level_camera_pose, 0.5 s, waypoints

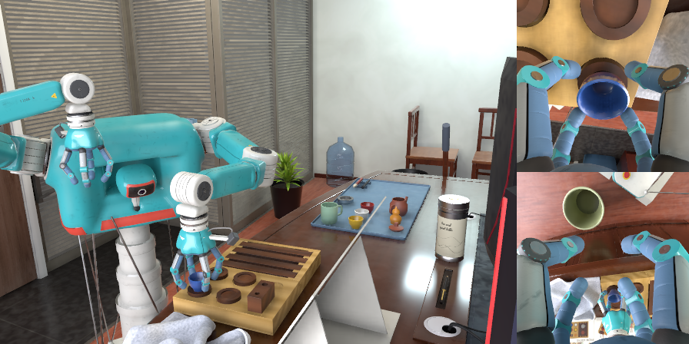R -414 284 1028, 0 100 1, 98 0 21, 51, tips 0 -32 123, 32 0 123, 0 32 123, -32 0 123. L -150 494 906, 0 100 0, 48 0 -88, 58, tips 0 36 123, 36 0 123, 0 -36 123, -36 0 123. Base. Camera 564, -1 26 96, 100 3 0
R397571507500600501598500521051t500500500i500500500m500500500r500500500 L462623477500600500548500412058t500500500i500500500m500500500r500500500 B500500500

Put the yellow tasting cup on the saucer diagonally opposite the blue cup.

Rt500500501 L469614483500600500547500412059
